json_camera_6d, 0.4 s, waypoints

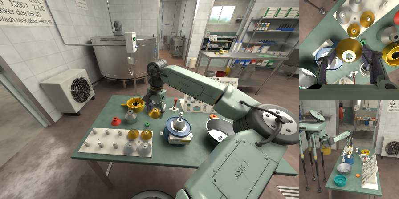R 31 70 558, -1 81 58, -73 -41 56, 74. Base. Camera 587, 0 -81 -58
{"arm": {"position": [0.031, 0.070, 0.558], "rotation": [-0.687, 0.420, -0.592, -0.726, -0.405, 0.555], "gripper": 0.074}, "base": [0.000, 0.000, 0.000]}

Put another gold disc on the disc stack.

{"arm": {"position": [0.167, 0.062, 0.554], "rotation": [-0.693, 0.421, -0.585, -0.721, -0.403, 0.564], "gripper": 0.068}, "base": [0.000, 0.000, 0.000]}
